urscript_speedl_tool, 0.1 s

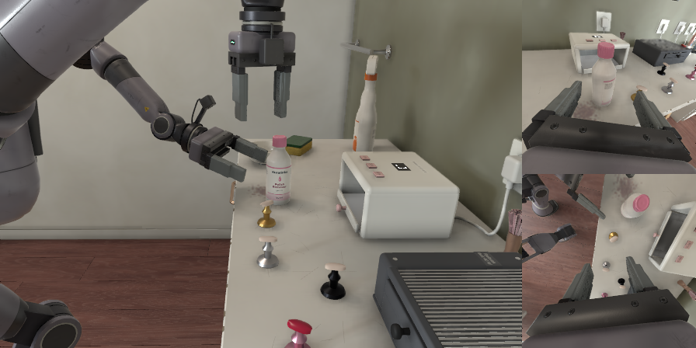R 1 138 634, 0 100 0, 91 1 41, 60. L -18 277 759, 88 27 -39, -42 7 -91, 94. Camera 357, 0 37 93, 100 -1 0

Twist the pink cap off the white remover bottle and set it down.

speedl(in_tool([0.008, 0.006, -0.003, -0.06, 0.05, 0.36]), a=5) # right
rq_move(92) # right
speedl(in_tool([-0.004, -0.008, 0.019, 0.26, 0.06, -0.28]), a=5) # left
rq_move(0) # left
